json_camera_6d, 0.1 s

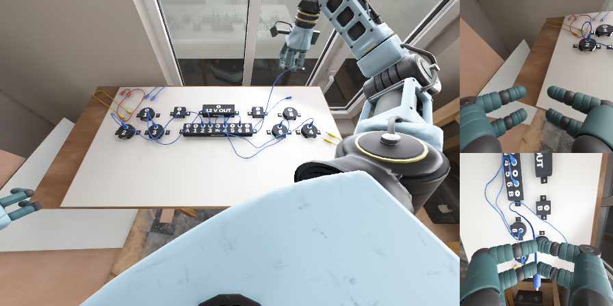R 195 -284 538, -8 56 82, 4 -82 57, 0, tips 19 -5 106, 19 4 109, -19 6 109, -19 -5 109. L -546 109 386, -40 -30 87, 92 -17 36, 26, tips 19 21 109, 19 -21 109, -19 -21 109, -19 21 109. Base. Head -30 61. Camera 574, 0 -48 -88
{"right": {"position": [0.195, -0.284, 0.538], "rotation": [-0.996, -0.082, -0.044, 0.043, -0.823, 0.566], "gripper": 0.000, "thumb": [0.019, -0.005, 0.106], "index": [0.019, 0.004, 0.109], "middle": [-0.019, 0.006, 0.109], "ring": [-0.019, -0.005, 0.109]}, "left": {"position": [-0.546, 0.109, 0.386], "rotation": [-0.043, -0.939, -0.340, 0.916, -0.173, 0.361], "gripper": 0.026, "thumb": [0.019, 0.021, 0.109], "index": [0.019, -0.021, 0.109], "middle": [-0.019, -0.021, 0.109], "ring": [-0.019, 0.021, 0.109]}, "base": [0.000, 0.000, 0.000], "head": [-0.530, 1.073]}

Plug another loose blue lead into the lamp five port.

{"right": {"position": [0.153, -0.284, 0.472], "rotation": [-0.968, -0.241, -0.068, 0.168, -0.827, 0.536], "gripper": 0.000, "thumb": [0.019, 0.005, 0.098], "index": [0.019, -0.013, 0.091], "middle": [-0.019, -0.011, 0.091], "ring": [-0.019, 0.013, 0.091]}, "left": {"position": [-0.547, 0.109, 0.387], "rotation": [-0.043, -0.939, -0.340, 0.917, -0.173, 0.360], "gripper": 0.025, "thumb": [0.019, 0.021, 0.109], "index": [0.019, -0.021, 0.109], "middle": [-0.019, -0.021, 0.109], "ring": [-0.019, 0.021, 0.109]}, "base": [0.000, 0.000, 0.000], "head": [-0.529, 1.073]}
